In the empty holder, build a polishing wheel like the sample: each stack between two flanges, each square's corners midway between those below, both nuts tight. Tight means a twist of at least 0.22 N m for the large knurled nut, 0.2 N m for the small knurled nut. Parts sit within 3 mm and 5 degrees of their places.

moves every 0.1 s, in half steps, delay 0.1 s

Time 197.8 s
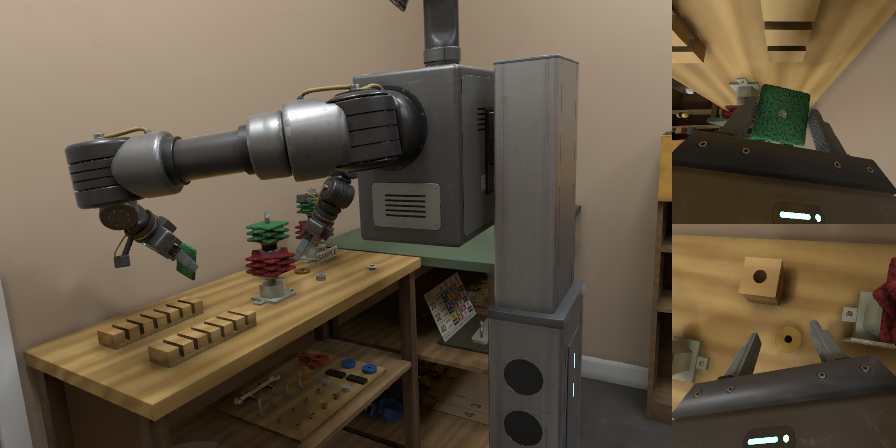C511 R470593613444582514524500597068e554507637 L413570540532572561438467571071e417509439

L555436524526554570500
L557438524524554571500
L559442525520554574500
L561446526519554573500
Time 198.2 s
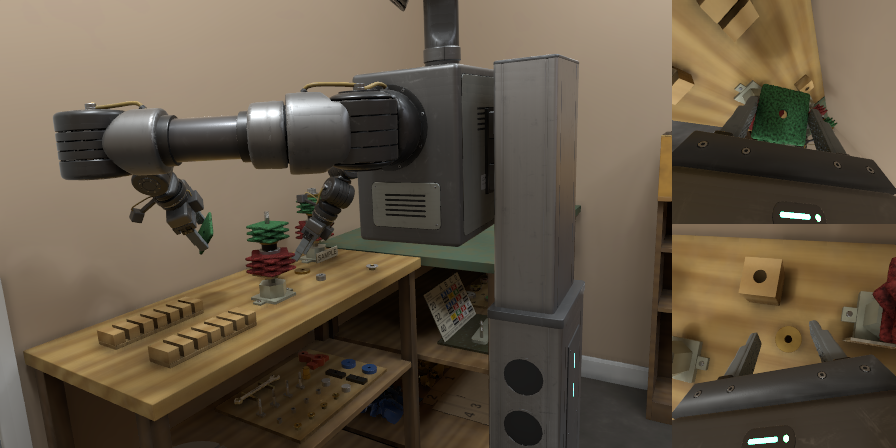C511 R470593613444582514524500597068e554507637 L424558544519574565489436576071e416502437

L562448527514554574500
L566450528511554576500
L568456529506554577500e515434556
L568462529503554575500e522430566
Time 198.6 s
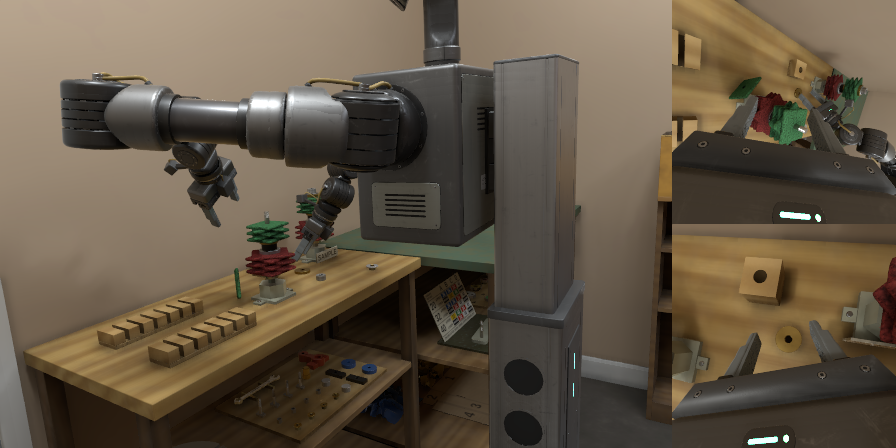C511 R470593613444582514524500597068e554507637 L437546550504573568555441560071e418491444

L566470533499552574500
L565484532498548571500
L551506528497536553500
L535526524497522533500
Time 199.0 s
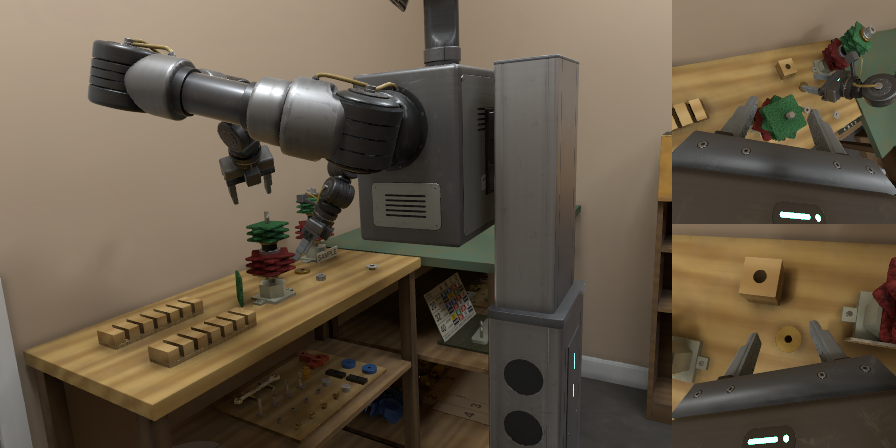C511 R470593613444582514524500597068e554507637 L453540558489571569596490526071e425476464

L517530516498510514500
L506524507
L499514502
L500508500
